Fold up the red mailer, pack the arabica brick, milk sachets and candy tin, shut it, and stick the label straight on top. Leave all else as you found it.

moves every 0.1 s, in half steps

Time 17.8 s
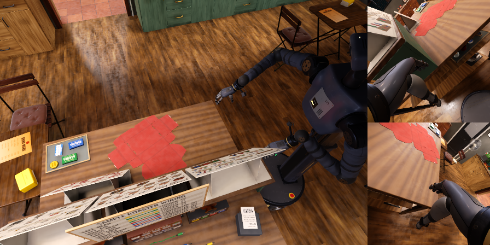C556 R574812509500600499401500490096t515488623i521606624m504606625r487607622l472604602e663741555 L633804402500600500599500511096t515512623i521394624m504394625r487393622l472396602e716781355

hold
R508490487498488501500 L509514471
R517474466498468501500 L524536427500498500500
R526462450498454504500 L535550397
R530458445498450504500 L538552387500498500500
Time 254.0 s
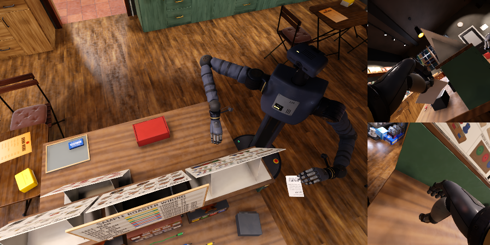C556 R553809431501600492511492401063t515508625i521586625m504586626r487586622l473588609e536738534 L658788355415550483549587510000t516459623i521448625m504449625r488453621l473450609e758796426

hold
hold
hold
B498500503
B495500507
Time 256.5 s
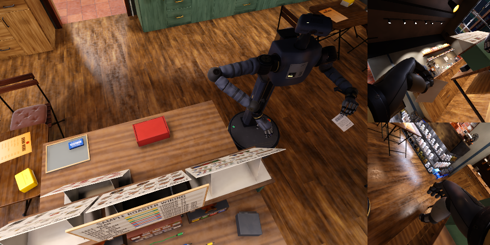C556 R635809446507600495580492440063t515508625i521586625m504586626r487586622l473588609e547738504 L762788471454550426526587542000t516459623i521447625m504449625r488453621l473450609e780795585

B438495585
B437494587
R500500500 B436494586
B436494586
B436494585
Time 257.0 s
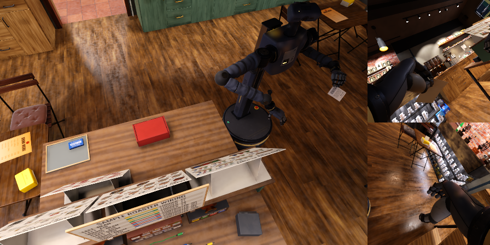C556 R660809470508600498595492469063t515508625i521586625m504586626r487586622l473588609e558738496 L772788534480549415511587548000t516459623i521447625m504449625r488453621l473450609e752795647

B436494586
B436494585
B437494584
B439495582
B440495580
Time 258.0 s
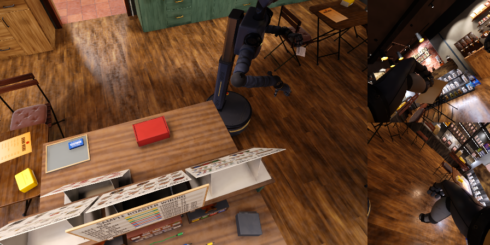C556 R681809529508600503595492529063t515508625i521586625m504586626r487586622l473588609e582738492 L735788646533549419481587546000t516459623i521447625m504449625r488453621l473450609e653795728

B451496563
R499500498 L500500497 B454497560
B457497555
Lt499491497 B460497551
B463498547
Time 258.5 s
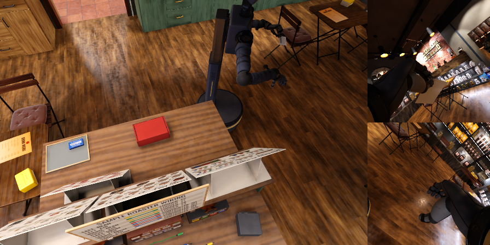C556 R679809551507600504587492548063t515508625i521586625m504586626r487586622l473588609e592738494 L708788677549549428472587541000t516459623i521447625m504449625r488453621l473450609e605796741

B466498541
B469498537
L502500499 B473499532
B477499526
R500502497 L503500498 B480499522
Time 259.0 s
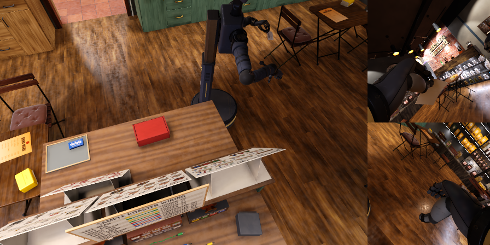C556 R675809567507600505578492562063t515508625i521586625m504586626r487586622l473588609e597738497 L683788696560549437466587536000t515459623i521447625m504449625r488453621l473450609e573796743

B483499519
L500500497 B487500514
B492500510
R502500499 B496500506
L504502499 B497500503
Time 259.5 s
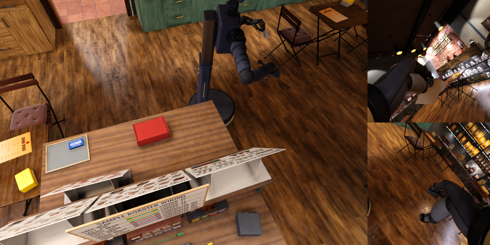C556 R672809570506600506576492565063t515508625i521586625m504586626r487586622l473588609e597738498 L675788700562549439464587534000t515459623i521447625m504449625r488453621l473450609e562796742

B494500501
B487500498
B479500493
B471500487
B464501482
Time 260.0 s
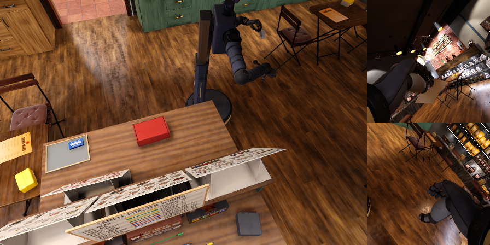C556 R661809570506600506576492564063t515508625i521586625m504586626r487586622l473588609e588738498 L666788699562550439464587535000t515459623i521447625m504449625r488453621l473450609e554796742

B457501479
B451501478
R497498500 B445502478
B440502475
L497498500 B435502475
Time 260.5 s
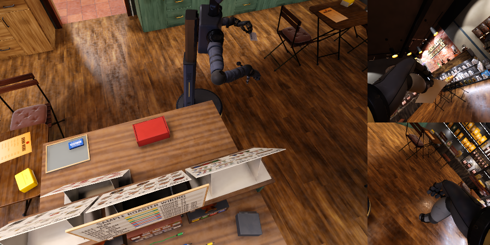C556 R628809563507600505581492559063t515508625i521586625m504586626r487586622l473588609e552738497 L642788692557550435467587537000t515459623i521447625m504449625r488453621l473450609e534796744

B432503476
B430503475
B428503476
B427503477
R498500501 B427503477
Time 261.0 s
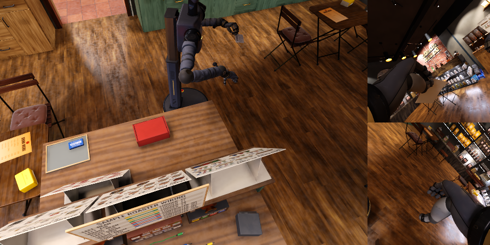C556 R587809560507600505585492552063t515508625i521586625m504586626r487586622l473588609e501738501 L612788687551550430470587540000t515459623i521447625m504449625r488453621l473450609e506796747

B428502479
B430502480
B432502480
B436502480
L501500502 B441502483
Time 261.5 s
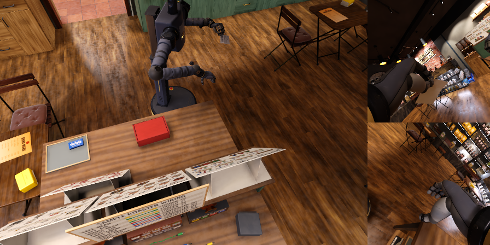C556 R540809560508600504590491544063t515508625i521586625m504586626r487586622l473588609e454738508 L576788684545549426474587542000t515459623i521447625m504449625r488453621l473450609e479796754

R503500500 B446502485
B451501487
B458501489
B465501490
B472501492
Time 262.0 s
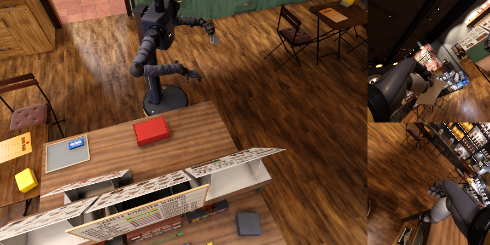C556 R513809562508600504592491539063t515508625i521586625m504586626r487586622l473588609e423738515 L556788685541549423476587543000t515459623i521447625m504449625r488453621l473450609e461796759

B479501495
B488501497
hold
B501501494
B504501487
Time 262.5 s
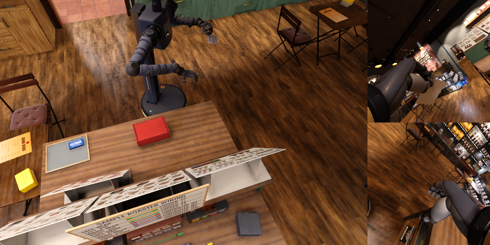C556 R509809563508600503592492538063t515508625i521586625m504586626r487586622l473588609e416738517 L552788685540550423477587544000t515459623i521447625m504449625r488453621l473450609e456796761

B507500478
B511500470
R499500498 L500500497 B513500462
B516500456
B518500450
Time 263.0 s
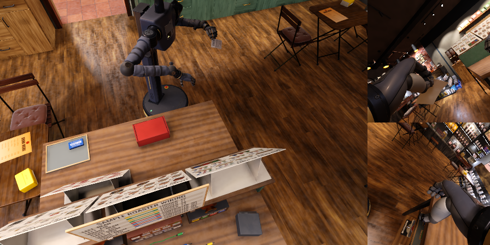C556 R504809553508600502596492527063t515508625i521586625m504586626r487586622l473588609e406738518 L561788669531549419482587546000t515459623i521447625m504449625r488453621l473450609e473796756

B521499443
B523499436
R499500498 B525499430
L500500497 B526498425
B528498420
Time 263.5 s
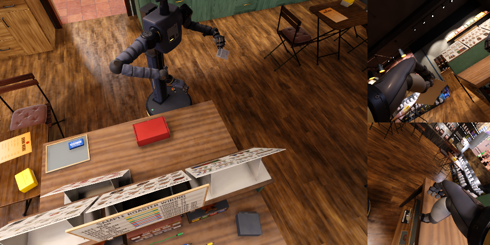C556 R489809535508600501600492504063t515508625i521586625m504586626r487586622l473588609e388738524 L572788634511549414493587549000t515459623i521447625m504449625r488453621l473450609e505796741

R497500500 B530498417
B531497414
B532497411
L499500498 B533497411
B533497411
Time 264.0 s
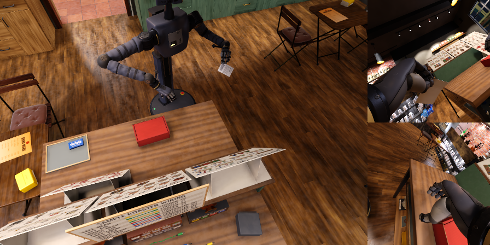C556 R465809517508600498596492474063t515508625i521586625m504586626r487586622l473588609e365738537 L574788587485550414508587549000t515459623i521447625m504449625r488453621l473450609e542796709

B533497410
B533497411
B533497413
B532497415
B531497418
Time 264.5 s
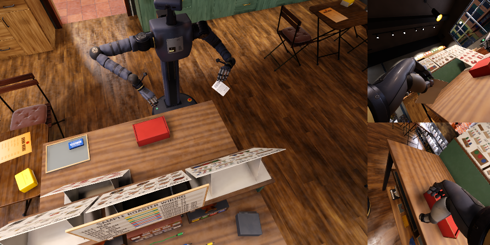C556 R436809508507600496583492445063t515508625i521586625m504586626r487586622l473588609e347738558 L561788539459550424523587544000t515459623i521447625m504449625r488453621l473450609e569796666

B530497422
B528497426
B526497431
B524497437
B523498444
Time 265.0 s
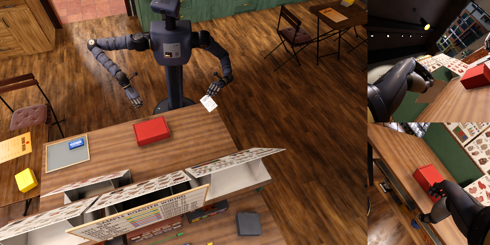C556 R412809507506600494567492427063t515508625i521586625m504586626r487586622l473588609e337738580 L541788508442550436533587537000t515459623i521447625m504449625r488453621l473450609e580796623

L501500502 B520498450
R502500499 B518498456
B515498461
B513498469
L502498503 B510499476
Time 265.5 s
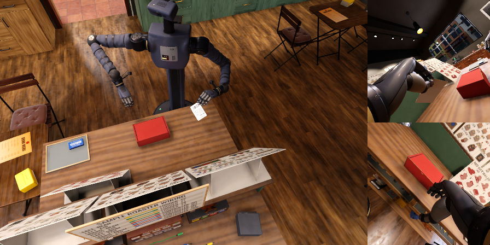C556 R396809509505600493554492416063t515508625i521586625m504586626r487586622l473588609e334738593 L523788488432550447539587531000t515459623i521447625m504449625r488453621l473450609e581796597

B507499483
R503500500 B503499489
hold
L501500502
hold
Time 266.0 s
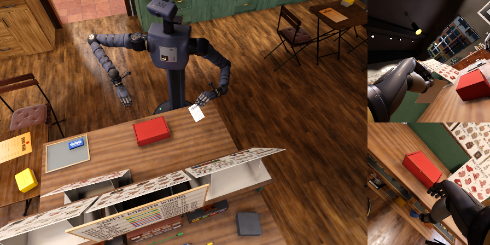C556 R394809510505600493552492415063t515508625i521586625m504586626r487586622l473588609e334738595 L521788486430550448539587530000t515459623i521447625m504449625r488453621l473450609e581795592

hold
hold
hold
hold
R505498462501488502500 L459506490 B500500500
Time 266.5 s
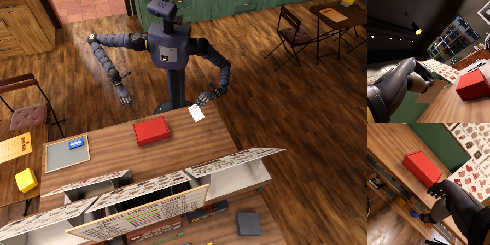C556 R394809510505600493553492415063t515508625i521586625m504586626r487586622l473588609e334738596 L520788486430550448539587530000t515459623i521447625m504449625r488453621l473450609e581796592

R509498423501476502500 L415512480500502500500
R511498401502470503500 L395514469
R510498400502472503500 L395514469498502501500e482528437
R512496406501472502500 L397512475498502501500e475530434
R511494409500472503500 L397512480498502501500e475526430
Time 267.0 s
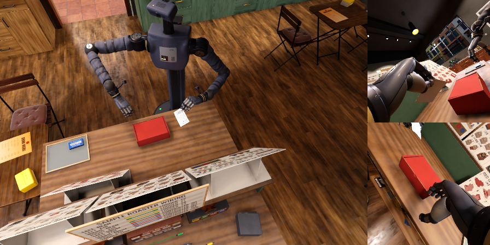C556 R397808485504600496573495432063t515508625i521586625m504586626r487586622l473588609e336739569 L493792479429549449540587529000t515459623i521447625m504449625r488453621l473450609e578801577

R511494409501470504500 L396512478498502501500e476520424
R510496407502470503500 L395514474498502501500e471518420
R511498404501472502500 L397514472e465514417
R512498406500472503500 L397514475500502500500e462510415
R511496409500472503500 L395512476498504501500e459504411
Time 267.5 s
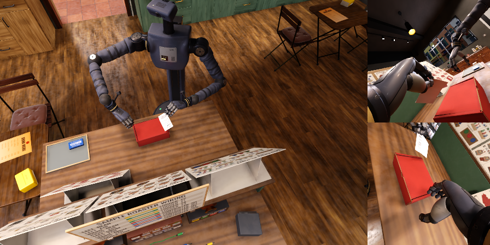C556 R400807460502600499589498454064t515508625i521586625m504586626r487586622l473588609e346742543 L465796472428548450539588527000t515459623i521447625m504449625r488453621l473450609e570806556

R511496409501472504500 L397512475e457496408
R510496410501472504500 L402512476500502500500e455492412
R509496415500474503500 L408512477500502500500e446498428
R507498444500484503500 L427516483e434522473
R501498477500494503500 L450524491e421540527
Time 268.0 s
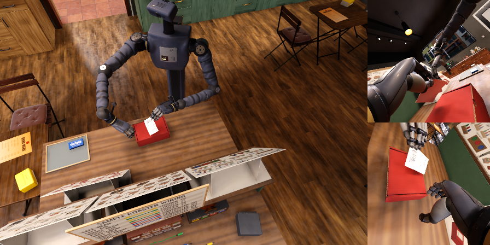C556 R403807441501600500596500473064t515508625i521586625m504586626r487586622l473588609e367746521 L444799466426547451539588526000t515459623i521447625m504449625r488453621l473450609e555807538

L472522498500500500500e431540544
L484518502e453526534
L492510499e477512516
R500502497500500500500 Le493504505
R502502499
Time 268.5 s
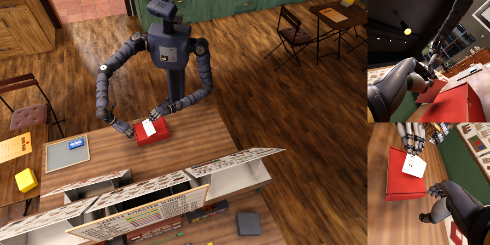C556 R402807441500600500596500474064t515508625i521586625m504586626r487586622l473588609e368745521 L439803466426547451539588526000t515459623i521447625m504449625r488453621l473450609e545813545

hold
hold
hold
hold
L500498500
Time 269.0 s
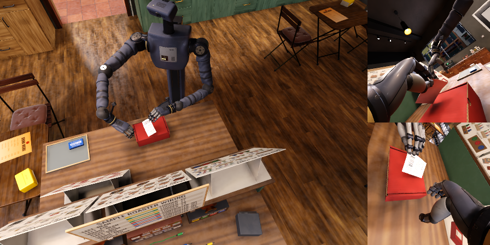C556 R402807441500600500596500474064t515508625i521586625m504586626r487586622l473588609e368746521 L439803466426547451539588526000t515459623i521447625m504449625r488453621l473450609e545813545

L498498501
hold
hold
L498518504500502500500
L497536507
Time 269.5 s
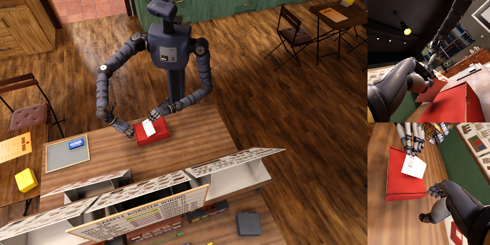C556 R402807441500600500596500474064t515508625i521586625m504586626r487586622l473588609e368746521 L439804466426547452539588526000t515459623i521447625m504449625r488453621l473450609e543814547

L494542512504500495500
L487532516506500488500e548476456
L484520516508502487500e585442396
L497524510508502487500e586420376
L503534505513498484500e563418389
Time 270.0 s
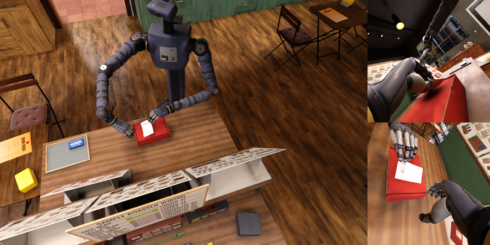C556 R402807441500600500596500474064t515508625i521586625m504586626r487586622l473588609e368745521 L437813470431557456548582531000t515459623i521448625m504449625r488453621l473450609e553806534

L503530508510498486500e533440425
L496530512508500487500
L497522510
L498508504502500496500
hold
